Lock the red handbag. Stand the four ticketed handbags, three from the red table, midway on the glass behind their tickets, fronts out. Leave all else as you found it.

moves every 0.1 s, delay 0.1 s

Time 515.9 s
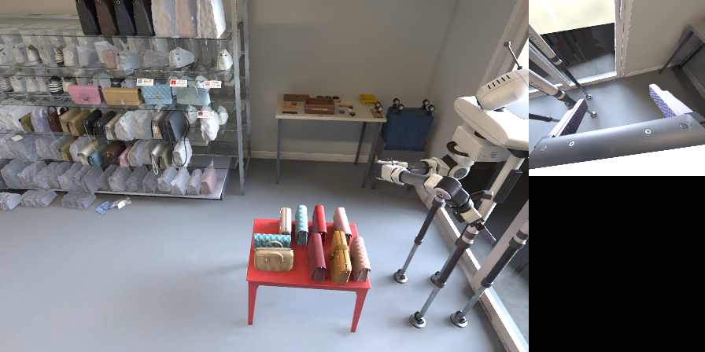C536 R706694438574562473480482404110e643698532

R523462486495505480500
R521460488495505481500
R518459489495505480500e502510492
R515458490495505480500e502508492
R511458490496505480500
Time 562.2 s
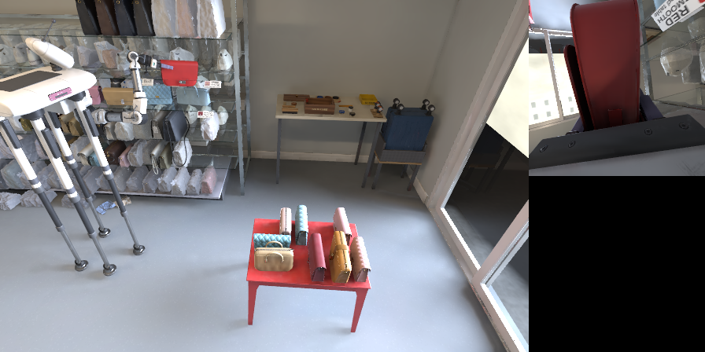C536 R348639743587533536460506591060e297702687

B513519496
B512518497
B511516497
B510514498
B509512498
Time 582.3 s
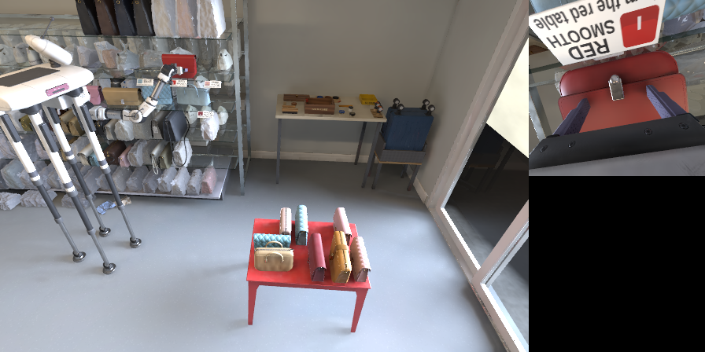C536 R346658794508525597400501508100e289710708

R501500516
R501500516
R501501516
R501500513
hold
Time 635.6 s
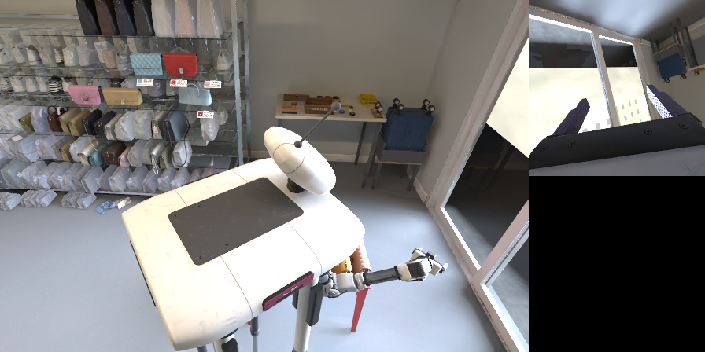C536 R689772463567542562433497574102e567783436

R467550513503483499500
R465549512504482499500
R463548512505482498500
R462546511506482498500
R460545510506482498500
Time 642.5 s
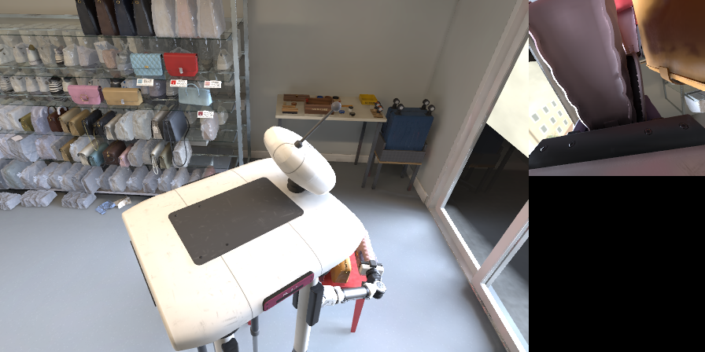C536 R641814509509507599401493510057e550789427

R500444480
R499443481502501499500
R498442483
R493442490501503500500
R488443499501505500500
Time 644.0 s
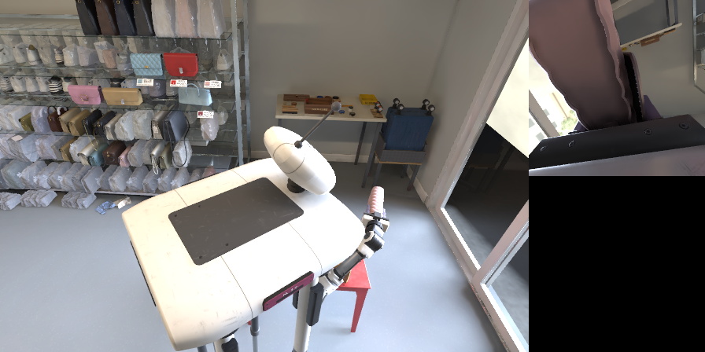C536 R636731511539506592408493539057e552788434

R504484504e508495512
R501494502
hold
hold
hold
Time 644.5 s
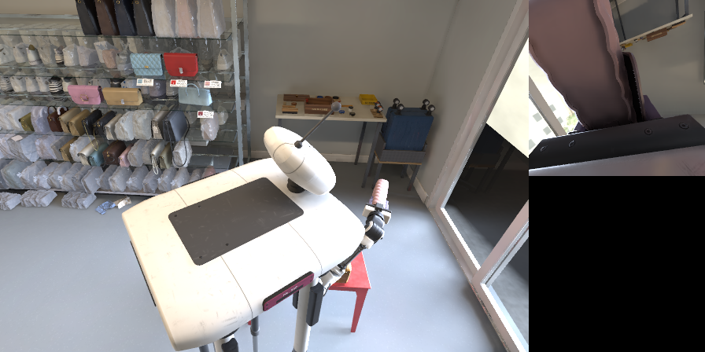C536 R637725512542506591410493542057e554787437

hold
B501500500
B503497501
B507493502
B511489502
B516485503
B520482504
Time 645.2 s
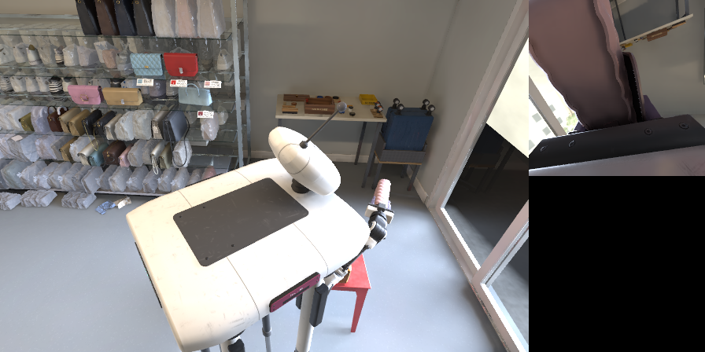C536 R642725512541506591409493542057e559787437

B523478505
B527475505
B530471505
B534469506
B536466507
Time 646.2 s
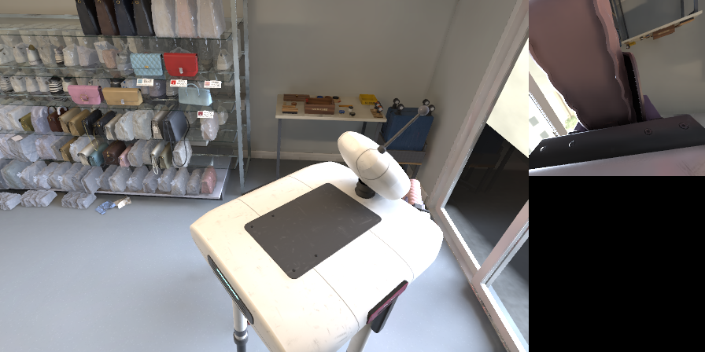C536 R683725513537506593407493537057e604787433

B549454509
B550453510
B551453510
B552452510
B552452510
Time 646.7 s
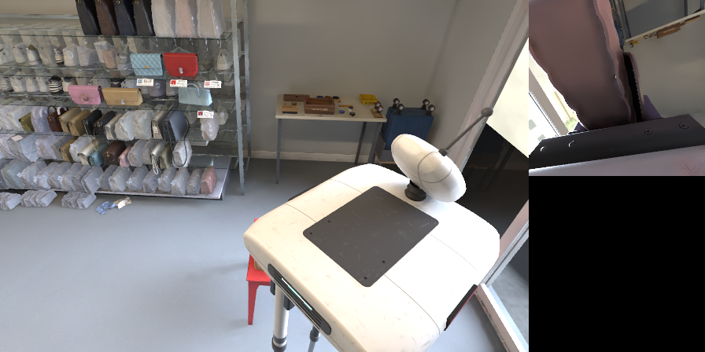C536 R713725514534506594406493534057e637787432

B551452510
B551453510
B550454510
B549455509
B547456509
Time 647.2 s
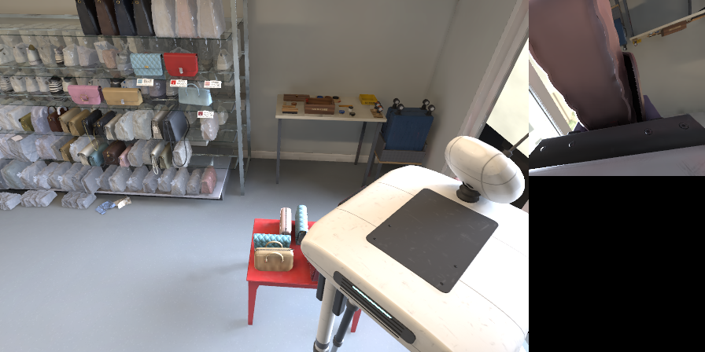C536 R743725517530506595405493531057e669787432

B545458509
B543460509
B540462508
B538464507
B535467506
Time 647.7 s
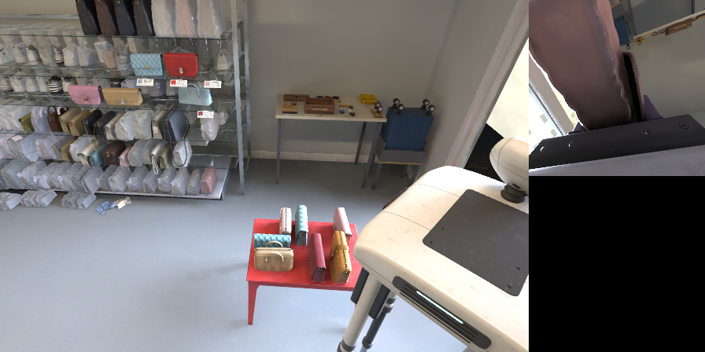C536 R768725519528506596404493528057e697787433

B532470506
B528474506
B525477505
B521480504
B517483503
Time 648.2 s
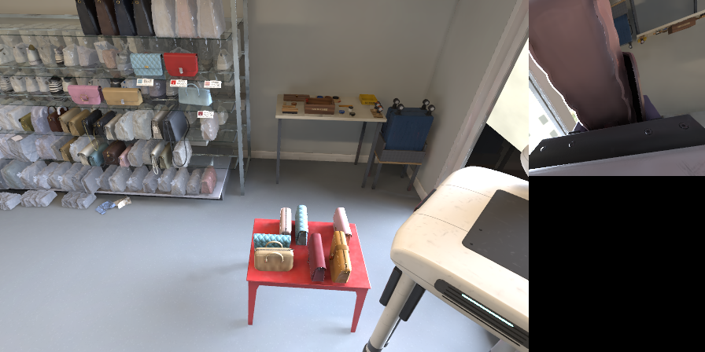C536 R784725521526506596404493526057e715787434

B513487503
B509491502
B505495501
B504498501
B510496503
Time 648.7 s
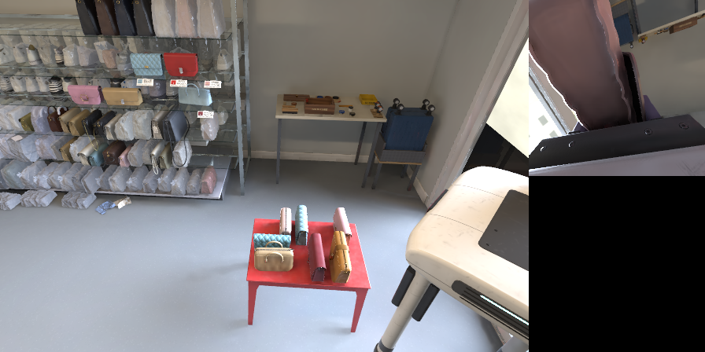C536 R789725522525506597404493526057e721787434

B521491508
B533484512
B544479516
B552475519
B559473521
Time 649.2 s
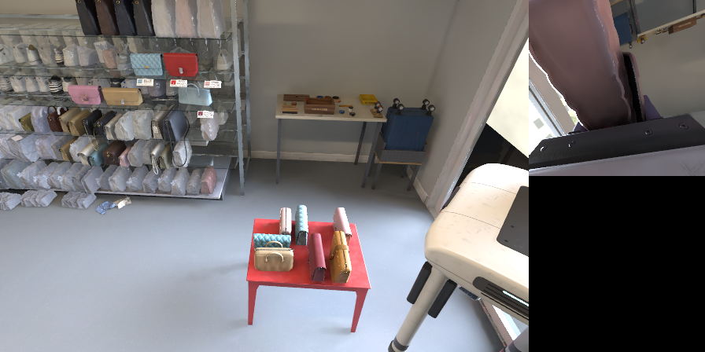C536 R800725534521506598403493521057e735787443

B562472522
B563471523
B561472523
B556474521
B549477518
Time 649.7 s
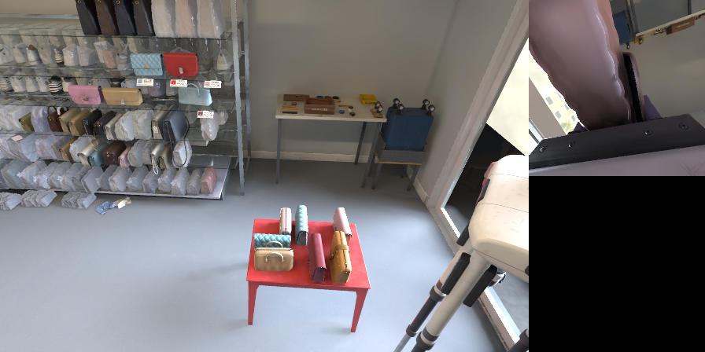C536 R819725556513506599401493514057e761787460

B541481515
B531486511
B519492507
B508497503
B508499504
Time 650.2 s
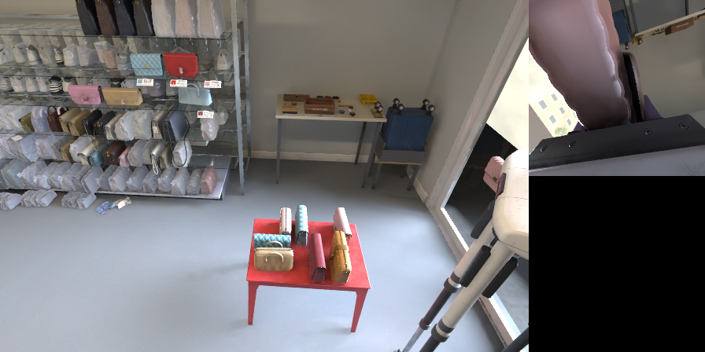C536 R827725567510506599401493510057e773787468

B519500509
B534499515
B547499520
B557499525
B564499529
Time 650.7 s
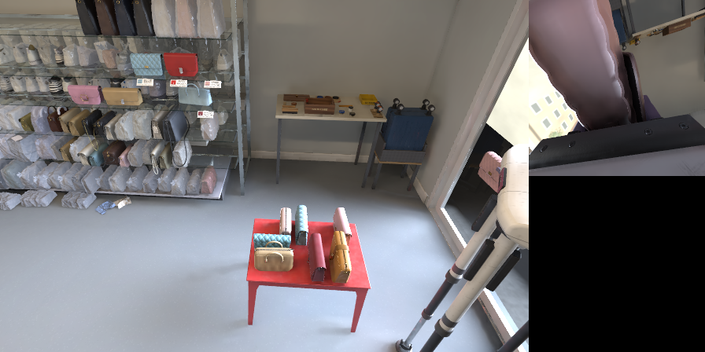C536 R828725585504506600400493505057e779787484

B568499530
B569499531
B568500530
B563500528
B556499525
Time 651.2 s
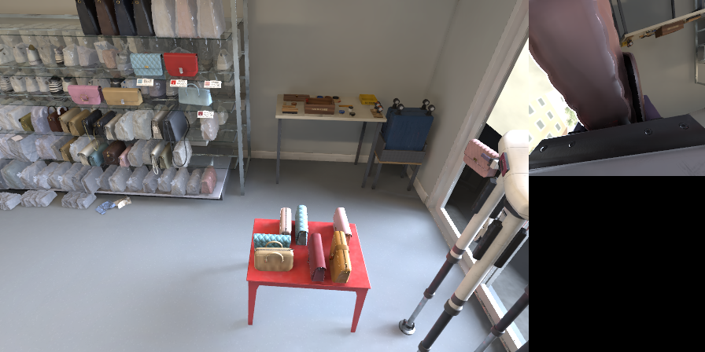C536 R828725623494506600400493494057e790787517

B546499521
B535499516
B522500510
hold
B505500503
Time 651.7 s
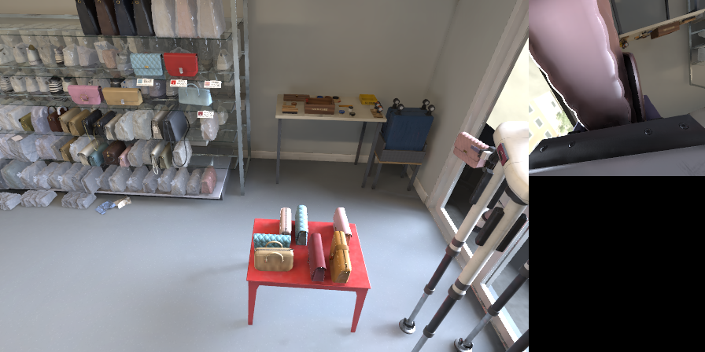C536 R826726640489506599401493489057e794787533

B508500505
B517500510
B525500515
B532499519
B538499523
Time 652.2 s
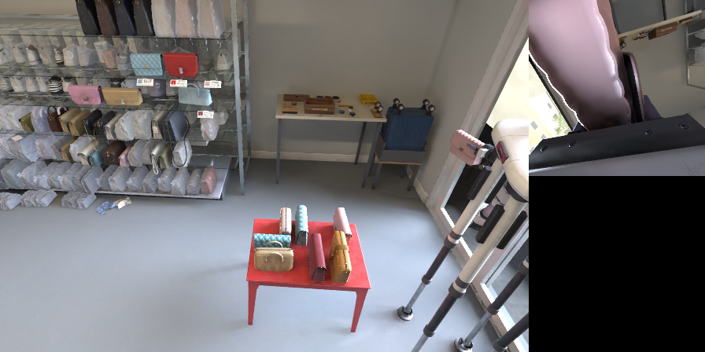C536 R823725650485506599401493485057e794787542

B544500526
B549500529
B555501533
B559501536
B564501539
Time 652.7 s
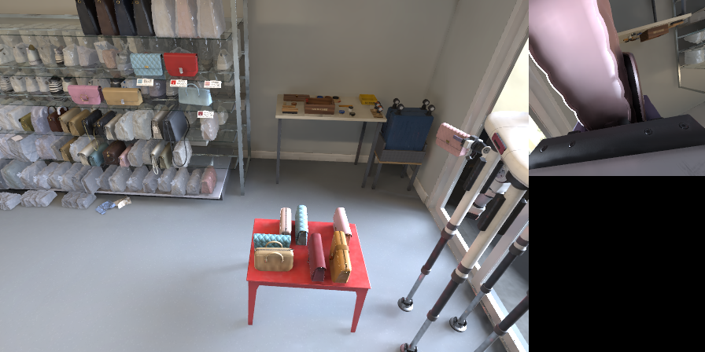C536 R812725679475506597403493475057e795787568

B568501541
B571501543
B574501544
R500499500501500500500 B576501546
B578502547
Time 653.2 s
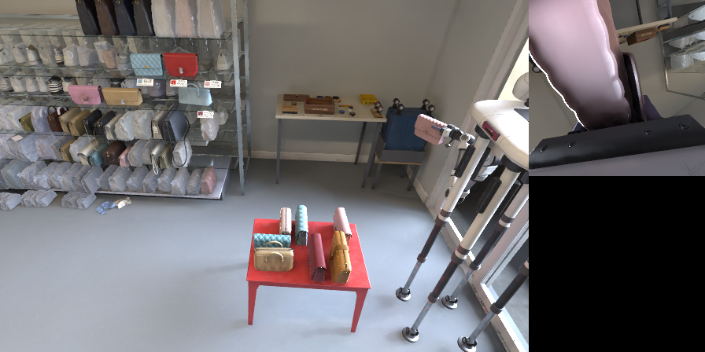C536 R791725717460506592408493461057e791787605

B579502548
B579502548
B579501547
B578501547
B576501546
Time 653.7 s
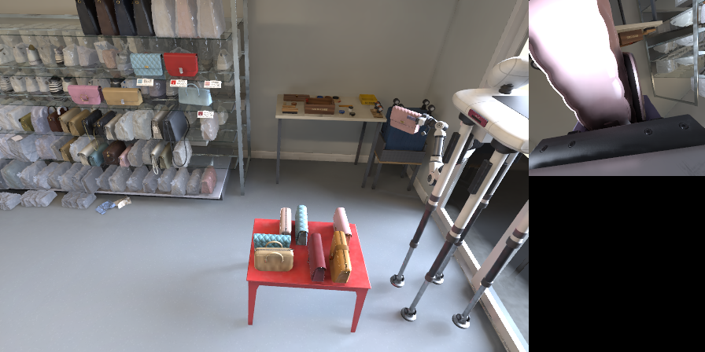C536 R761725755446506584416493446057e780787645

B573502545
B571502543
B568501541
B564501538
B559500535
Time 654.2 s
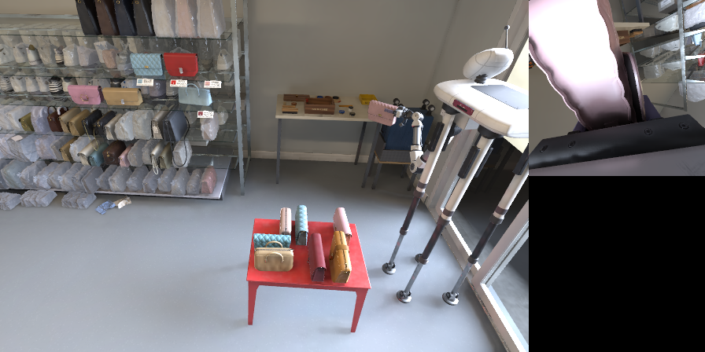C536 R730725784434506575425493434057e765787678

B554500533
B549500530
B543500526
B537500522
B530500518
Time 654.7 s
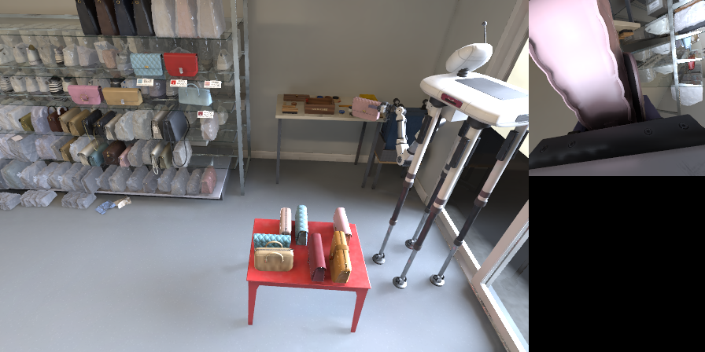C536 R706725801427506568432493427057e752787699

B524500514
B517500510
B510500506
B505500504
B509499508
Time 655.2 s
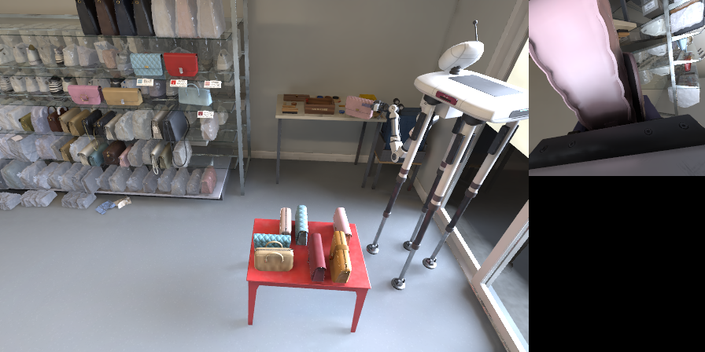C536 R698725806424506565435493425057e747787705

B521498517
B535497528
B547497538
B557497545
B564497551
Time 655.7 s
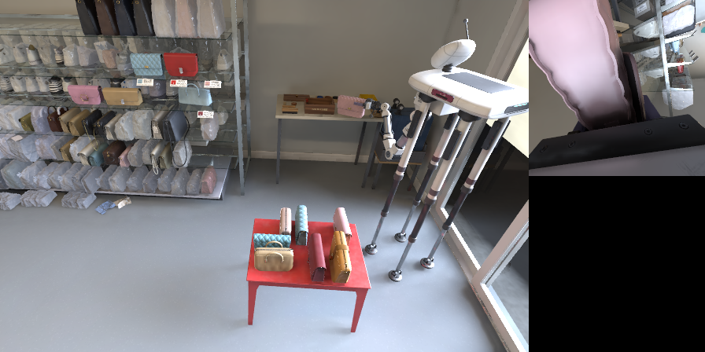C536 R676725814418506557443493418057e735787719

B568497554
B569497556
R500499499 B568497555
B564497552
B557497546
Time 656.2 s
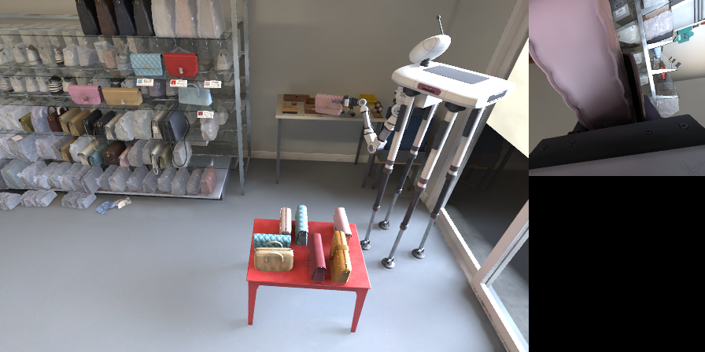C536 R632725824409506541459493409057e708787742

B547497539
B536498530
B524498520
B512499509
B507500506
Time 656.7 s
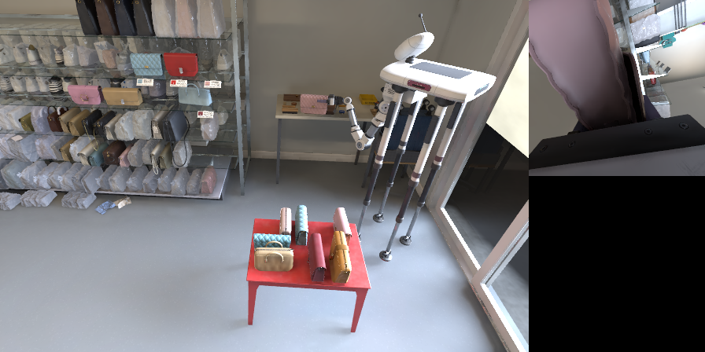C536 R609726826405506532468493406057e693787751

B512502511
B523505522
B535507533
B545509542
B553511550
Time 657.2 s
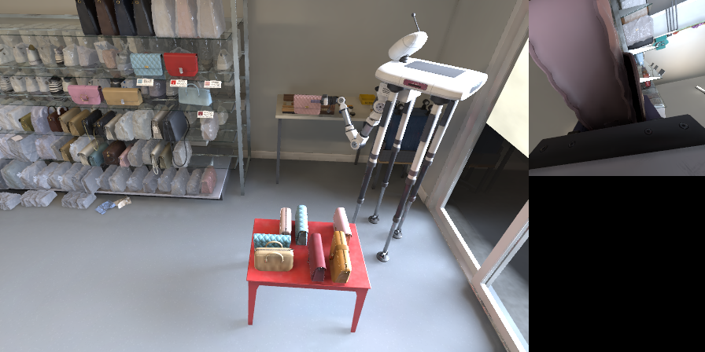C536 R588725821403506524476493403057e678787754

B559513557
B565515562
B569516566
B571517568
B571517569
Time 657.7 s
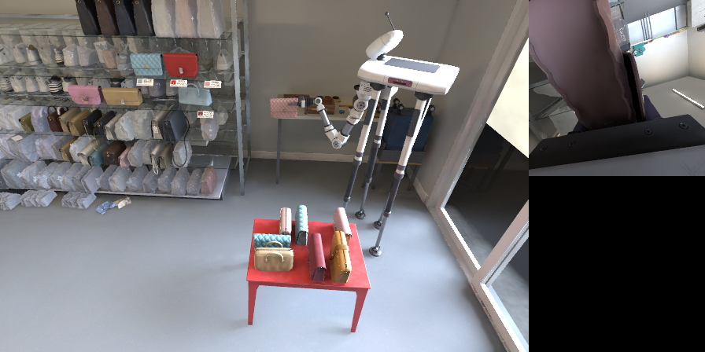C536 R536725802400506502497493400057e638787755

B570516567
B567515564
B563514560
B557513555
B550511548
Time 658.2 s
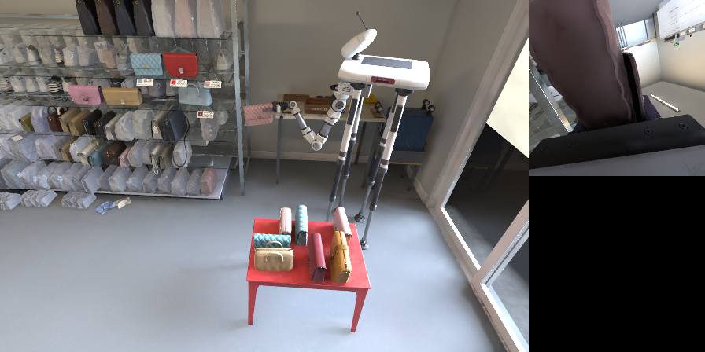C536 R488725771402506480519493402057e598787748

B541509540
B532507531
B521504521
B511502511
hold
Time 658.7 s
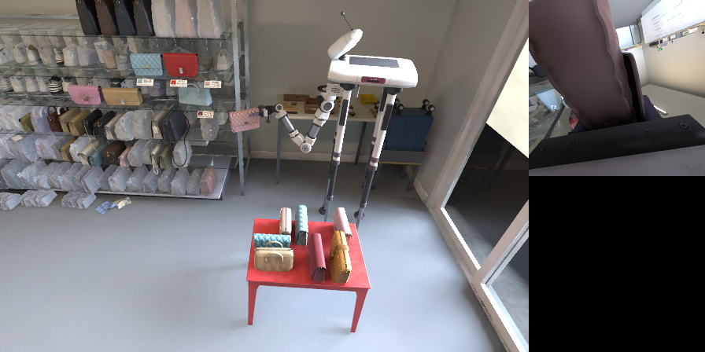C536 R469726753405506471529493405057e581787741

hold
hold
hold
hold
hold
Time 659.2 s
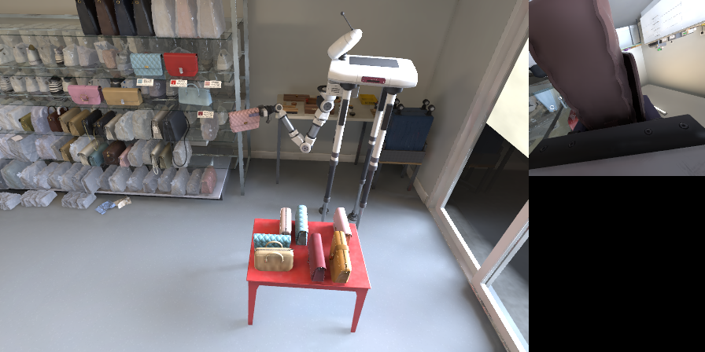C536 R470725753405506471529493405057e581787741

R496488499500502501500
R491475498500504501500
R486459495500506502500
R483450494500508502500
R481444493500509502500
R481443494500509502500
